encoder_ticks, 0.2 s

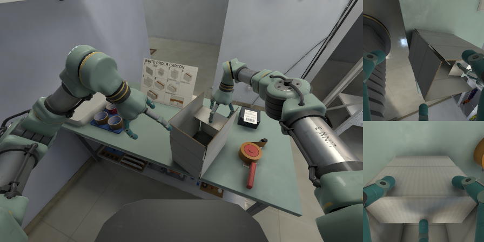R joints 89 13 -111 34 -95 99 -31, 644 -182 192, -13 11 -99, -94 -33 9, 99, tips 0 -58 147, 50 29 147, -50 29 147. L joints 68 35 -46 124 -144 130 34, 449 105 348, 20 -35 -91, 98 7 19, 130, tips 0 73 147, 63 -37 147, -63 -37 147. Torso joints 473. Base. Head 0 46. Camera 108 1 710, 69 0 -72, 0 -100 0
3058,2198,787,2438,971,3172,1691,99,0,-58,147,50,29,147,-50,29,147,2826,2443,1529,3462,406,3525,2439,130,0,73,147,63,-37,147,-63,-37,147,473,0,0,2048,2048,2570

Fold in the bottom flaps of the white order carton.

3059,2198,787,2438,970,3172,1691,100,0,-57,147,49,29,147,-49,29,147,2960,2400,1386,3397,377,3553,2650,131,0,73,147,64,-37,147,-64,-37,147,473,0,0,2048,2049,2569
